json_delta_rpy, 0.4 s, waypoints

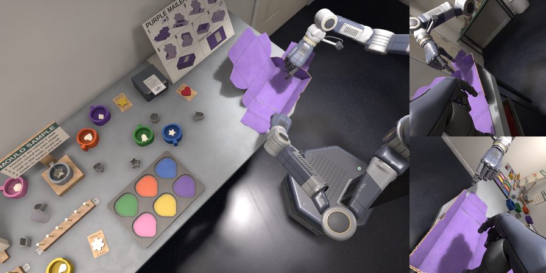R 514 -38 112, 16 0 -99, -1 100 0, 51, tips 15 2 124, 15 92 125, 6 44 74, -10 40 66, -22 39 60. L 427 222 72, 25 -16 -95, -4 98 -17, 51, tips 15 -2 124, 15 -92 125, 6 -43 75, -10 -41 66, -21 -39 60. Base. Camera 360 817 1183, 23 -33 -92, -81 -59 1

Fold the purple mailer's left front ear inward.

{"right": {"position": {"x": 12.4, "y": 52.6, "z": -71.1}, "rotation": {"roll": -0.2, "pitch": 1.3, "yaw": -0.3}, "thumb": {"thumb_x": 0.2, "thumb_y": -0.1, "thumb_z": 0.0}, "index": {"index_x": 0.0, "index_y": 0.6, "index_z": 0.2}, "middle": {"middle_x": 0.0, "middle_y": 0.2, "middle_z": 0.0}, "ring": {"ring_x": -0.1, "ring_y": 0.2, "ring_z": -0.3}, "little": {"little_x": 0.3, "little_y": 0.1, "little_z": -0.4}}, "left": {"position": {"x": -13.4, "y": -2.9, "z": -23.4}, "rotation": {"roll": -0.2, "pitch": 0.3, "yaw": -0.3}, "thumb": {"thumb_x": 0.1, "thumb_y": 0.0, "thumb_z": 0.0}, "index": {"index_x": 0.0, "index_y": 0.2, "index_z": 0.0}, "middle": {"middle_x": 0.0, "middle_y": 0.0, "middle_z": 0.1}, "ring": {"ring_x": 0.0, "ring_y": -0.1, "ring_z": 0.0}, "little": {"little_x": 0.2, "little_y": 0.1, "little_z": 0.0}}}
